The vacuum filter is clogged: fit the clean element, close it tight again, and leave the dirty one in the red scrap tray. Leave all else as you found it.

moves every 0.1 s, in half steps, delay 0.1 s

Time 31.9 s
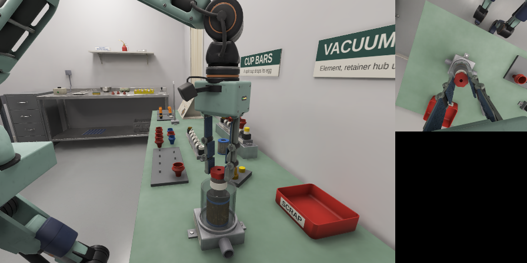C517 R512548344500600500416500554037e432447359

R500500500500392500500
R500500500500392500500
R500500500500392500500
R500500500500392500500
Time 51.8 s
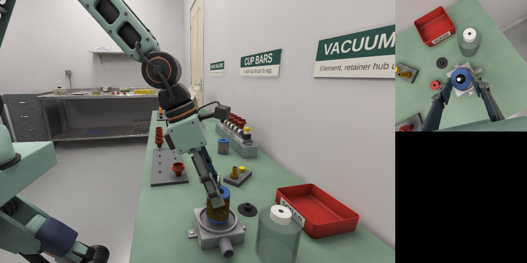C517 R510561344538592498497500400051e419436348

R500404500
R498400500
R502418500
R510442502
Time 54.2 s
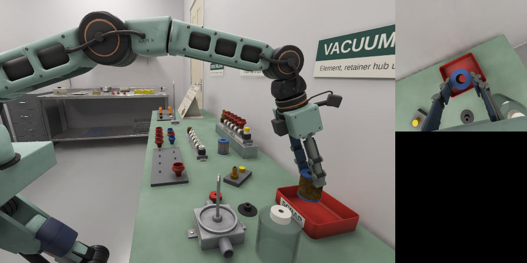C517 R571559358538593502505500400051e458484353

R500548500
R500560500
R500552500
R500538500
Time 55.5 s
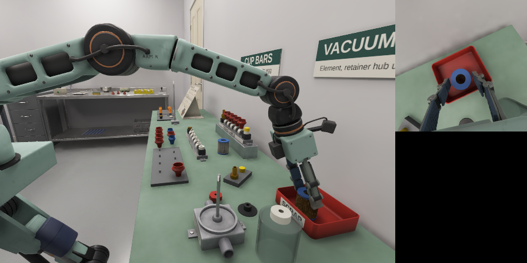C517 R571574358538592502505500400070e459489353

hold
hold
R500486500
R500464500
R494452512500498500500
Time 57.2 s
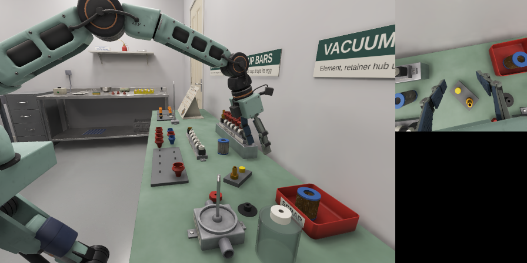C517 R551558409536593512532500405086e446468372

R459498603500482502500
R461500601500482502500
R459502601500482500500
R459504601500484500500
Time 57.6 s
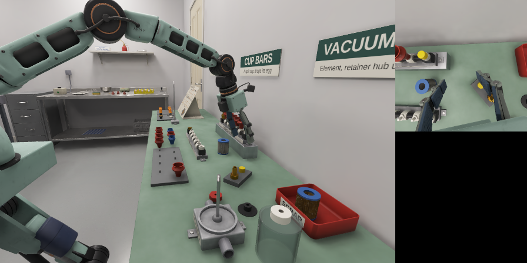C517 R542558431533593516545499411086e444469381

R459506603500484502500
R461508601502486502500
R463512593502488500500
R470518573500490500500
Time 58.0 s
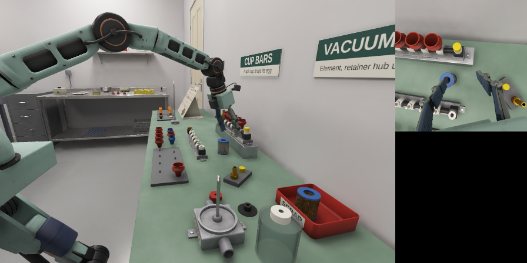C517 R534559453530593520555500417086e442474391

R481526545500494500500
R495522518
R498510506
hold
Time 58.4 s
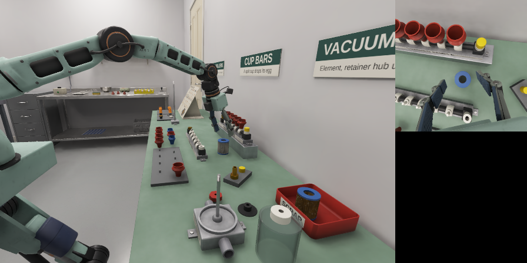C517 R529563464529593521559500419086e441480397

hold
hold
R498528494
R498554492
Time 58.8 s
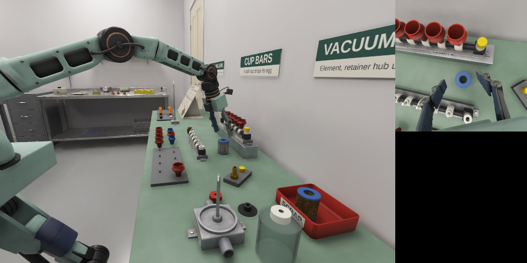C517 R529564465530593522559500419086e441480396

R498556494
R500540498
R500520500
hold
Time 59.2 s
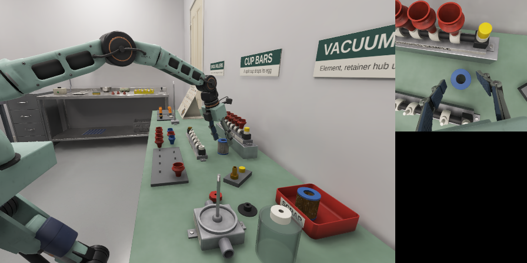C517 R529574463529593522559500419086e442482397

hold
hold
R500500500500500500460
hold
hold
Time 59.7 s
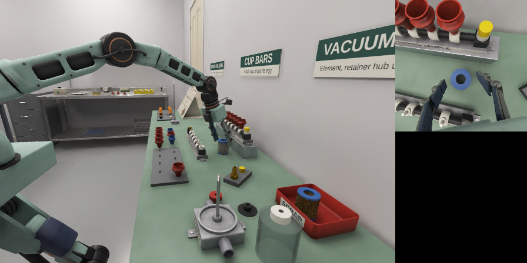C517 R529575463529593522559500419085e442483397

hold
hold
hold
hold
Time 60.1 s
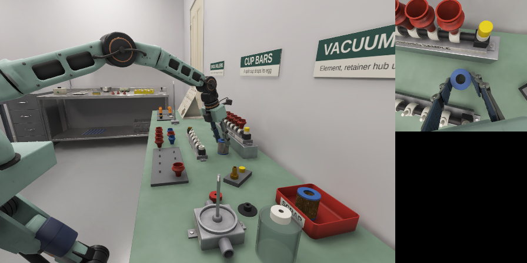C517 R529575463529593522559500419052e442483397

R500500500500500500493
R500486498500500500504
R498462494
R495438478500504500500
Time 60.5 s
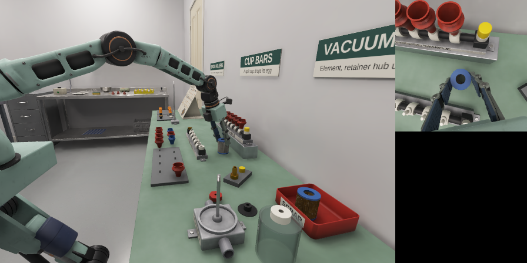C517 R529573463529593522559500419052e442482397

R493426452500510500500
R490428428500512500500
R488438416500512500500
R487448408498514502500
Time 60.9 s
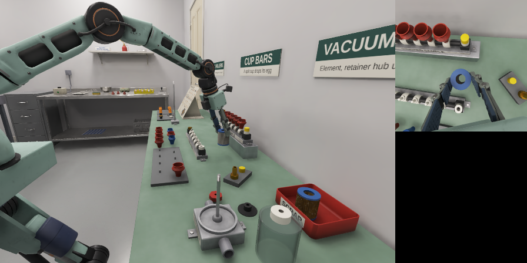C517 R527558452532593520554500416052e437468391

R487454404498516502500
R485460404500516502500
R485464402500518502500
R485466402498518502500
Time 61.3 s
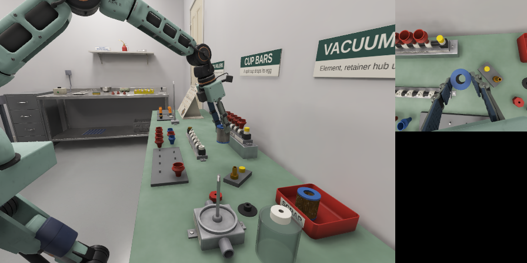C517 R523548431533593517544500410052e430452380

R485468400498518502500
R487470398498518500500
R487474400500518500500
R485476400500518502500
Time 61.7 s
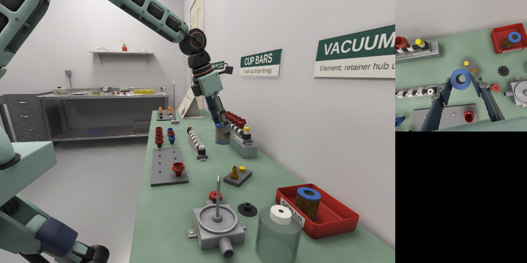C517 R520541409535593511531500405052e422442371

R485476400498518502500
R485476398498518500500
R485478398498518500500
R485480396500518500500
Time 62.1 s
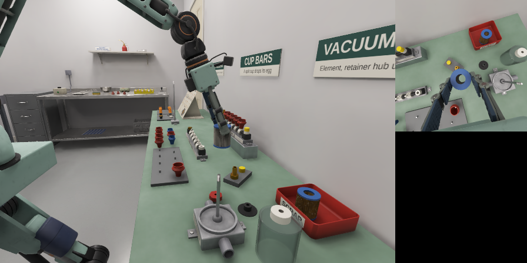C517 R517536387536593506518500402052e415436363

R485482398500516502500
R485484396500516502500
R487486396498516500500
R487490398498514500500
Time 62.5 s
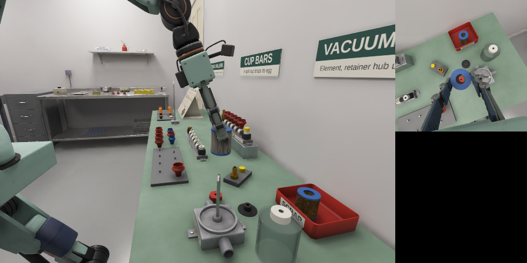C517 R513533365536593502505500400052e409432356

R485494402500512500500
R488504420500508500500
R492512446498506500500
R497514474
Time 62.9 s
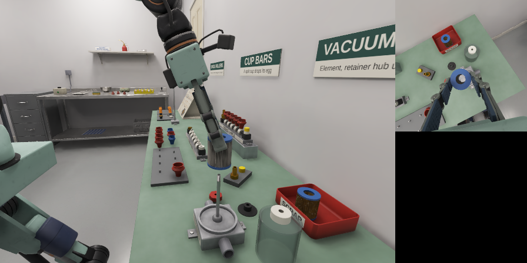C517 R511532346537593499498500400052e405430350

R500508490
hold
hold
R500500502
hold
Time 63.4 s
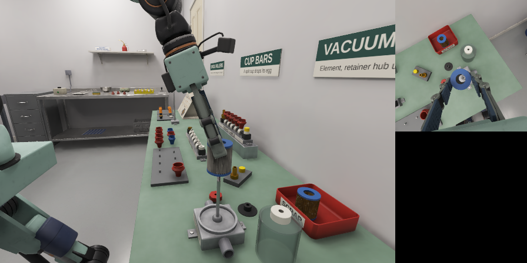C517 R510534344537593498497499400052e406430350

R500504500
R500522500
R500546500
R500570500
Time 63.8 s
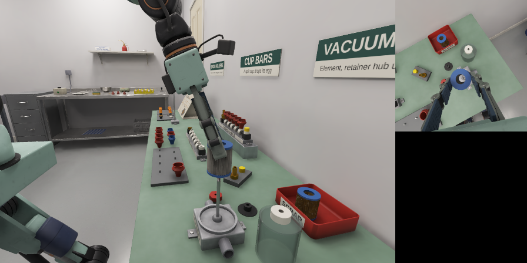C517 R510536344537593498497499400052e407430350

R500588500
R500592500
R500586500
R500568500
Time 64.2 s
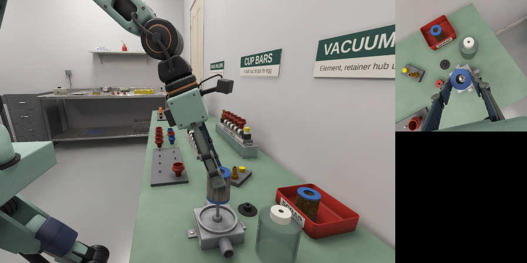C517 R510553344536593498496499400052e415434350

R500546500
R498528500
R500518500
R500512500
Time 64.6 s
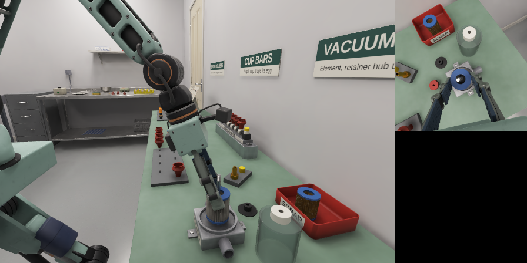C517 R510565344537593498497499400052e421438350

R500514500
R500518500
R498520500
R498518500
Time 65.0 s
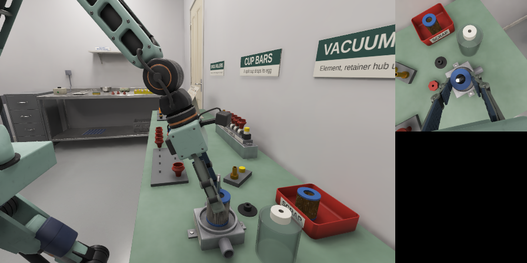C517 R511566344537593498497500400052e423439349

R498520500
hold
hold
R500510500
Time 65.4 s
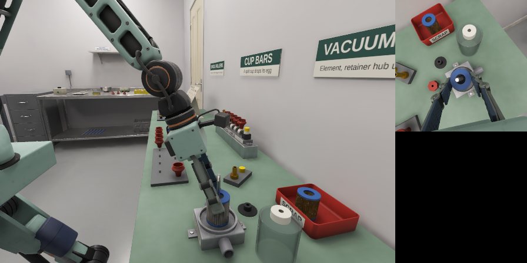C517 R510566344538593498496500400052e423439349

R500504500
R500502500
hold
hold
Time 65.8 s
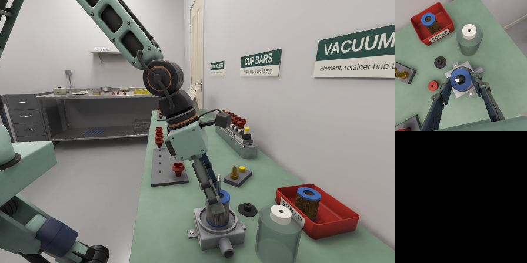C517 R510567344537593498496500400052e423439349

R498502500500500502521
hold
hold
hold
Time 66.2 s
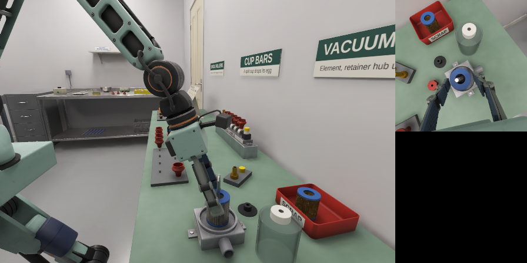C517 R510567344536593498496500400072e423439349

hold
hold
R502488500
R500468500
R504460504
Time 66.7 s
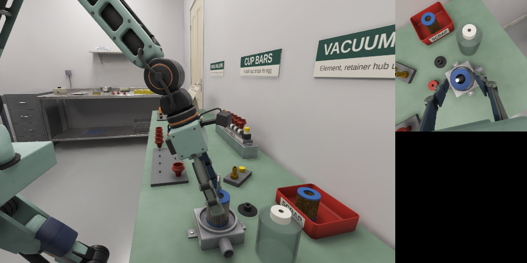C517 R510565344536593498496500400073e422439350

R510466510500498500500
R531480523500496500477
R551496539500494500500
R566514552500492502500
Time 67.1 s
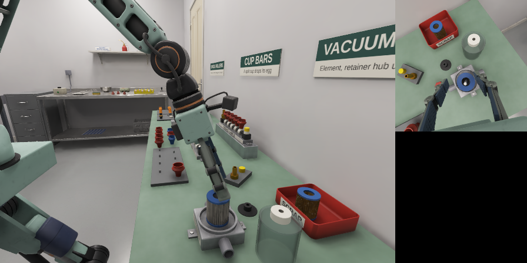C517 R515559347536593499498500400071e420437351

R572528558500490502500
R568542554500490502500
R557556546500490500500
R539558531500492500500
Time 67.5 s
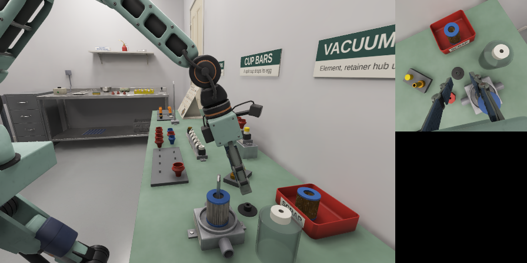C517 R530566359534594501505500400050e433447355

R518552515
R506534504
R502514502
R500502500
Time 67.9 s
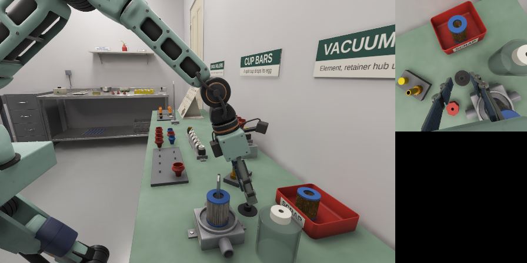C517 R534575362534594502508500400050e441455357

hold
hold
R498522500
R498542500
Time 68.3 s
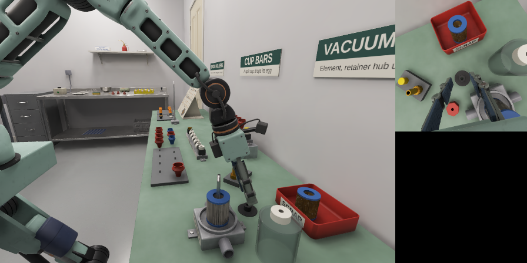C517 R534576362534594502508500400050e441455357

R498544500500498500500
R498530500
R500516500
R500506500
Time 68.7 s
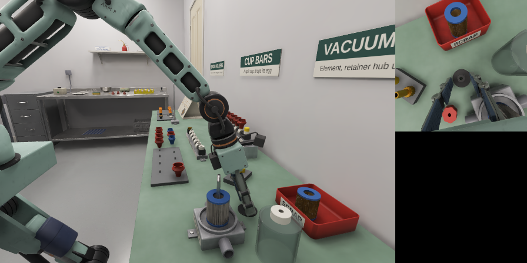C517 R533584362534594503509500400050e444459356

hold
hold
R500500500500500500460
hold
hold
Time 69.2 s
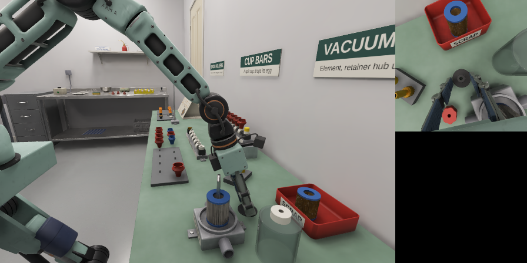C517 R533584362534594503509500400050e444459356

hold
hold
hold
hold
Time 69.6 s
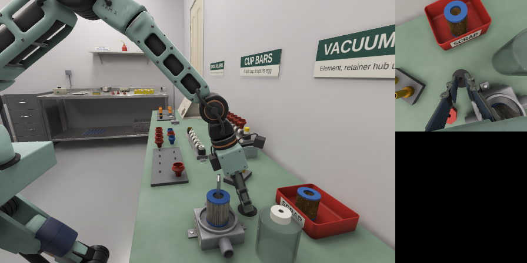C517 R533584362534594503509500400021e444459356

hold
R500496498
R500476498
R500450500500502500500
